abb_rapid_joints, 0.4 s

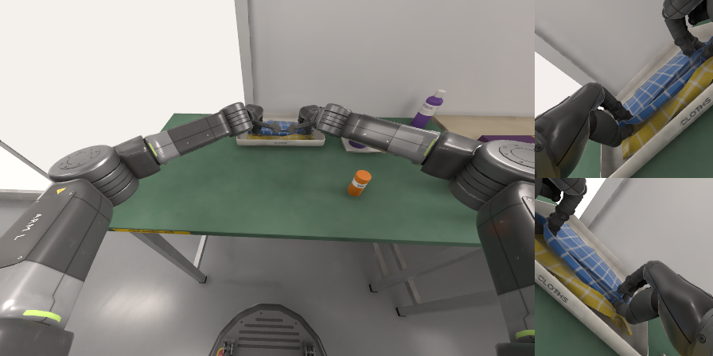R joints 97 29 -95 78 -143 43 -120, 736 -114 883, 41 1 -91, 89 23 40, 1, tips 16 34 124, 24 51 126, 6 49 125, -10 42 57, -21 41 52. L joints 91 22 -84 75 31 -52 57, 735 59 884, 41 0 -91, -89 21 -40, 0, tips 15 -33 124, 23 -47 124, 6 -47 124, -10 -42 57, -22 -41 52. Torso joints 191. Base. Camera 155 2 1270, 65 2 -76, 3 -100 0
T_ROB_R: MoveAbsJ [97.4,29.2,-95.2,77.6,-142.9,43.4,-120.4], vmax, fine, tool0;
T_ROB_R: g_MoveTo 1.4;
T_ROB_R: Set_thumb [16.4,33.6,123.8];
T_ROB_R: Set_index [23.5,51.3,125.6];
T_ROB_R: Set_middle [6.3,48.7,125.2];
T_ROB_R: Set_ring [-9.9,42.5,57.3];
T_ROB_R: Set_little [-21.4,40.9,52.3];
T_ROB_L: MoveAbsJ [90.6,21.6,-83.8,74.8,31.0,-52.0,56.6], vmax, fine, tool0;
T_ROB_L: g_MoveTo 0.0;
T_ROB_L: Set_thumb [15.3,-32.6,123.8];
T_ROB_L: Set_index [23.4,-46.6,124.4];
T_ROB_L: Set_middle [5.6,-47.3,124.0];
T_ROB_L: Set_ring [-10.3,-42.3,57.4];
T_ROB_L: Set_little [-22.0,-41.3,51.6];
Set_torso [190.7];
Set_base [0.0,0.0,0.0];

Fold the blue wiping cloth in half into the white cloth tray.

T_ROB_R: MoveAbsJ [97.7,31.2,-95.0,81.6,-143.7,45.2,-119.2], vmax, fine, tool0;
T_ROB_R: g_MoveTo 18.2;
T_ROB_R: Set_thumb [14.8,30.7,124.3];
T_ROB_R: Set_index [23.6,63.6,125.6];
T_ROB_R: Set_middle [6.3,63.5,125.0];
T_ROB_R: Set_ring [-9.9,40.4,65.5];
T_ROB_R: Set_little [-20.9,39.4,57.7];
T_ROB_L: MoveAbsJ [90.4,23.5,-83.4,79.0,30.4,-54.1,57.6], vmax, fine, tool0;
T_ROB_L: g_MoveTo 18.8;
T_ROB_L: Set_thumb [15.4,-30.7,124.3];
T_ROB_L: Set_index [24.1,-64.8,125.1];
T_ROB_L: Set_middle [6.1,-63.2,125.1];
T_ROB_L: Set_ring [-10.3,-40.9,63.6];
T_ROB_L: Set_little [-20.9,-39.8,56.5];
